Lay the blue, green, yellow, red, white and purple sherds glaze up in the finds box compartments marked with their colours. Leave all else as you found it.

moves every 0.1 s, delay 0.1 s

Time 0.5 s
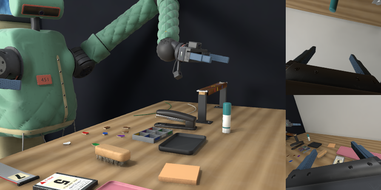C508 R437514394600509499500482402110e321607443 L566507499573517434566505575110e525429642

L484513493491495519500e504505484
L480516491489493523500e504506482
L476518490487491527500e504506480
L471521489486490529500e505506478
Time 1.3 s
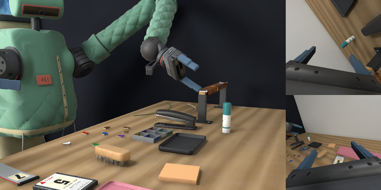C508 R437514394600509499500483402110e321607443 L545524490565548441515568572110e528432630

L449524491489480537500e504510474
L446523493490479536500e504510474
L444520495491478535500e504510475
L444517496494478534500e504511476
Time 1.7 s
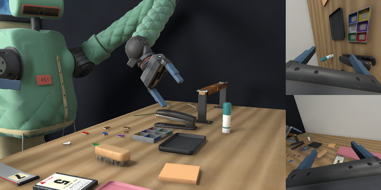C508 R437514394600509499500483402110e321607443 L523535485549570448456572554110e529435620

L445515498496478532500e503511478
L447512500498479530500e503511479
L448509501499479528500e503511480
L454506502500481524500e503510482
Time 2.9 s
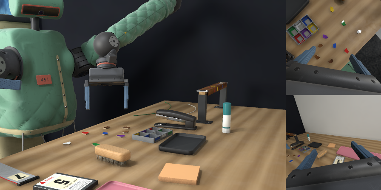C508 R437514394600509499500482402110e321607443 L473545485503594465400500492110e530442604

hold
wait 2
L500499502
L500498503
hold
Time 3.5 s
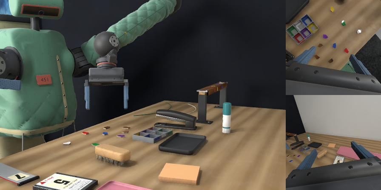C508 R437514394600509499500483402110e321607443 L473545485503594465400500492110e530442604

hold
hold
L498505498500500500460
L497513494500499500460
L498520491500499500460
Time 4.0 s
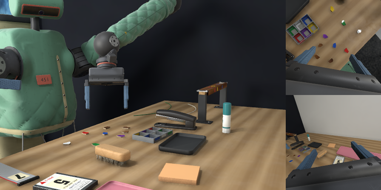C508 R437514394600509499500482402110e321607443 L473545485503594465400500492104e530442603

L499522490499499500460e500513478
L498522491499499500460
L498519492
L499517494
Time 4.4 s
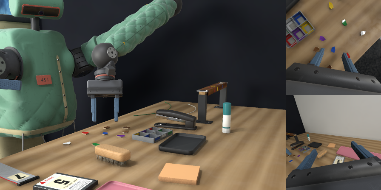C508 R437514394600509499500483402110e321607442 L472555480503594465400500491047e530446596

L500513496
L500508497500499500500
L500506499
L500503500
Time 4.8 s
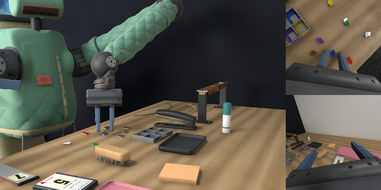C508 R437514394600509499500483402110e321607442 L472562478503594465400500490030e530450591

L500501500
hold
L499499501500500500483
hold
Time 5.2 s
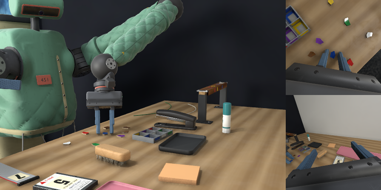C508 R437514394600509499500482402110e321607442 L472563477503594465401500490030e531451590

hold
hold
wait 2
L500493501e498498498
L501486501
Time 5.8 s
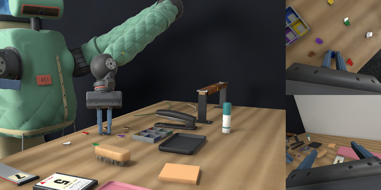C508 R437514394600509499500482402110e321607442 L472563477503594466401500490016e531451590

L504480499
L510476497499500500500
L522477492499499500500e503499508
L532481487498498499500
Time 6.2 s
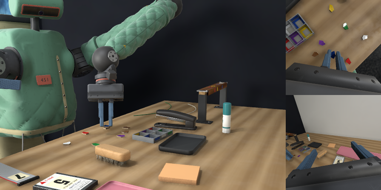C508 R437514394600509499500483402110e321607442 L474556476503594465401500490016e530448593

L539486482498498499500
L540493482498498500500e509515502
L542497482497497500500e508515500
L540500483497497499500e508517497
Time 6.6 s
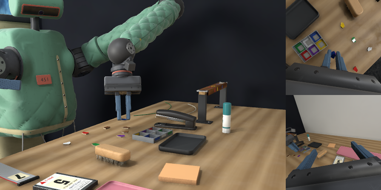C508 R437514394600509499500483402110e321607443 L490550469505593463401500487016e533450597

L534505485497498499500e507518494
L530508487497498499500e506517493
L520509492497498499500e504515492
L510509496498498500500e503512493
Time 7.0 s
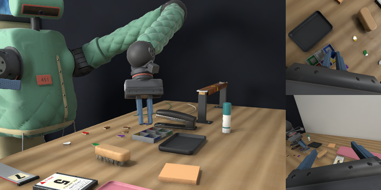C508 R437514394600509499500483402110e321607443 L506553462507591460401500483016e536456597

L504505499
hold
hold
L500504502
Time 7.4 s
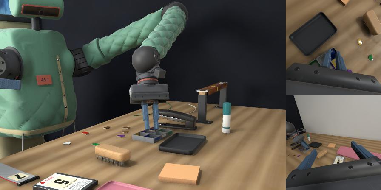C508 R437514394600509499500482402110e321607443 L509555460507591458402499482016e536458597

L500510501
L500510501
L499506501
L499502501
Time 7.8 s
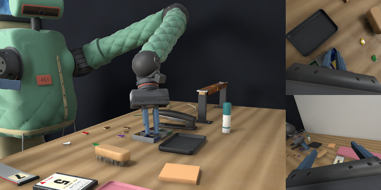C508 R437514394600509499500483402110e321607443 L509559460507591458402500482016e537460596

L499500501499500499503
hold
L500499501500500500500
hold
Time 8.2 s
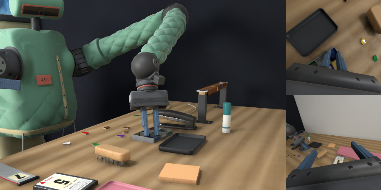C508 R437514394600509499500482402110e321607443 L509560460508590458402500482019e537460595

hold
L499498502
hold
hold
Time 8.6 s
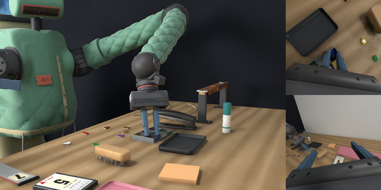C508 R437514394600509499500483402110e321607443 L509560460508590458402500482019e537460595

hold
L500493501
L499486501500499500500
L493481500500496500500e493490493
L484481499501492500508
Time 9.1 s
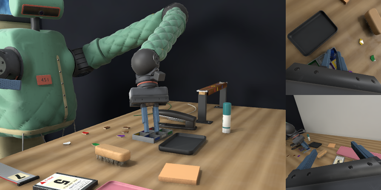C508 R437514394600509499500482402110e321607443 L508557460508590458402500480019e537459596

L472483496501489500500
L462487494501488500512
L457491493501487501500e475483465
L456496492501487501500e473485463
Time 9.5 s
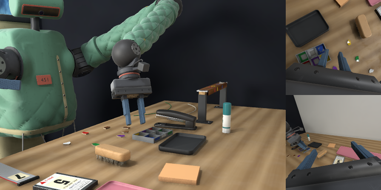C508 R437514394600509499500483402110e321607443 L495551458515591462407500464031e529450589

L457499492501487500500e473490461
L458502492501488501500e474494461
L463505492501488501500
L469509493501487501500
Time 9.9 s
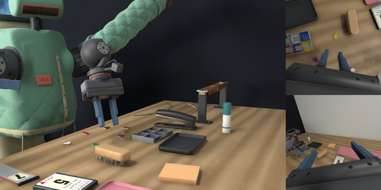C508 R437514394600509499500483402110e321607443 L476551454521592467415500447031e517442574

L481510495501489501500
L491509496501491501500
L497506499
hold
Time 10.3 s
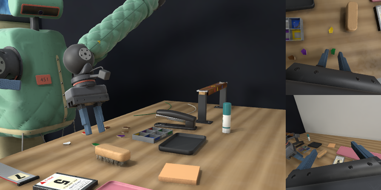C508 R437514394600509499500483402110e321607443 L469556451524593472425500434031e510442564

hold
hold
L502506499
L504513497
L505514497e499512489
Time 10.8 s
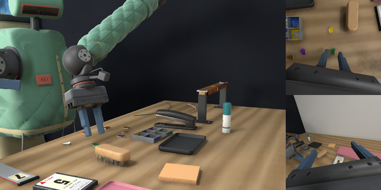C508 R437514394600509499500482402110e321607443 L469557451524593472425500434031e510444563

L504510498e498509490
L502505499e500509492
L500502500e500509493
L500500501e500508494
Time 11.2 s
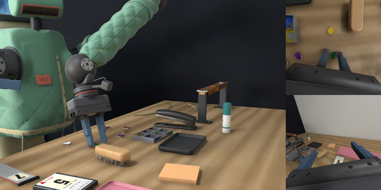C508 R437514394600509499500483402110e321607442 L471563449524593472425500434031e510446560

Le500507495
L500498501500499500482
hold
hold
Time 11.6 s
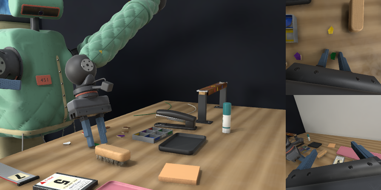C508 R437514394600509499500483402110e321607442 L471563449525593472425500434027e510447560

hold
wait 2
L500493501
L501486502499501500500
L505480505499504499500
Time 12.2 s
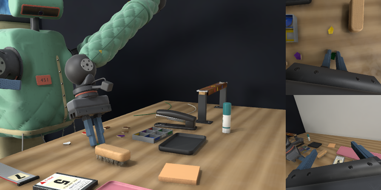C508 R437514394600509499500483402110e321607442 L471562449525593472425500434016e510446560

L513476509499507499500
L525477515500509500500e519499527
L535481520500510500500e525502534
L540487523499511500500e528506538
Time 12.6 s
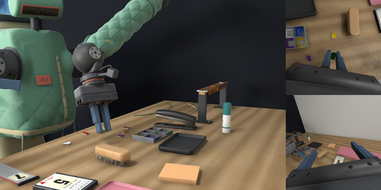C508 R437514394600509499500482402110e321607442 L477553452523592469419500441016e515443570

L542492525499511499500e528510539
L541495525499510499500e527514537
L541498525499510499500e526516538
L542500524499510500500e525518537
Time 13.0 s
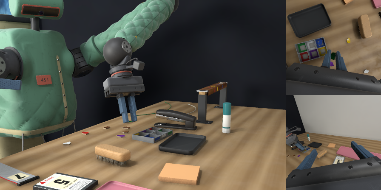C508 R437514394600509499500482402110e321607443 L495550462518592465411500455016e527445589

L541503524499511500500e523521536
L536505522499511499500e521522531
L530508518499510499500e518523525
L520509512499509500500e513520515
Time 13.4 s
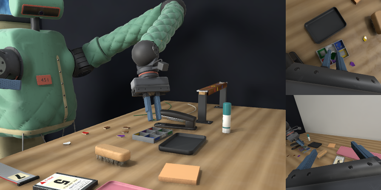C508 R437514394600509499500482402110e321607443 L513552472512591461404500471016e537452607

L512510508500507500500
L505504504500504499500
R499498501 L501500502
hold
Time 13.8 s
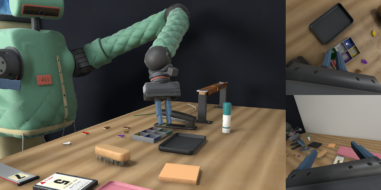C508 R437514394600509499500483402110e321607443 L519555476508591459402500481016e540457613

hold
L499505501
L499510501
L499509501
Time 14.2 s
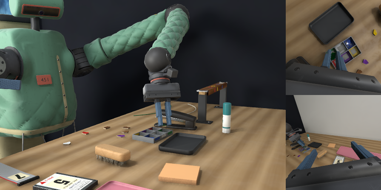C508 R437514394600509499500482402110e321607443 L519557476509591459402501481016e540458613

L500505501
L500502501499501500500
R500498502 L499500501499501500510
L499499501500500500503
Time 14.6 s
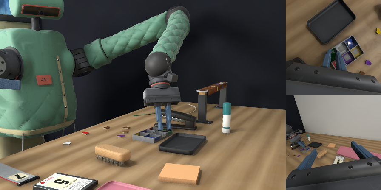C508 R437514394600509499500483402110e321607443 L519560476508591459402500482016e541460612

hold
hold
hold
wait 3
L500493501
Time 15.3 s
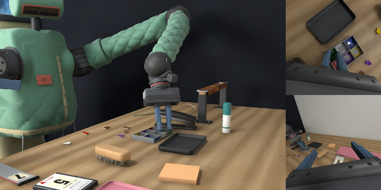C508 R437514394600509499500482402110e321607443 L519560476508591459402500481019e541460612

L499486500
L493481495500496500500e494491489
L485480488500492501508e488485478
L475483478501489500500e484484464
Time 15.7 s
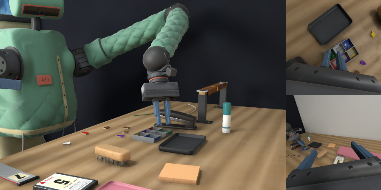C508 R437514395600509499500482402110e321607443 L517554474509591459403500477019e540457611

L467488471501488500512e480487453
R499498501 L464493467501488500500e477489448
L463496466501488500500e475493446
L464498466500488500500e474496446
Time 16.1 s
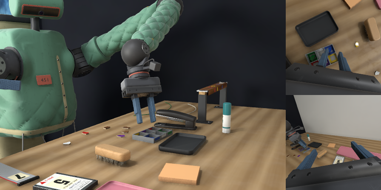C508 R437514394600509499500483402110e321607443 L503550460516592463408500460031e531449594

R500498502 L465502467500488501500e473500447
L468506469500488501500
R500498501 L476508474500488500500
L485510481500489500500
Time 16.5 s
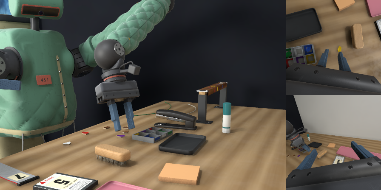C508 R437514394600509499500483402110e321607443 L489553445522592468417500444031e519447573

L494509490500491500500
L498505497
hold
L500498501
